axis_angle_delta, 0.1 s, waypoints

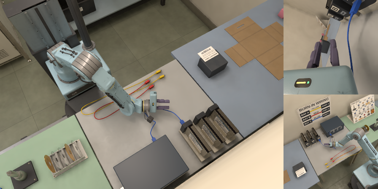R 616 323 954, 56 83 -2, 47 -33 -82, 24. Base. Camera 944 3 1981, -40 22 -89, 54 84 -3

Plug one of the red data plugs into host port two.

position: -3.2 -0.7 -0.9; rotation: -0.53 -0.55 0.64 13.5
base: 0.0 0.0 0.0
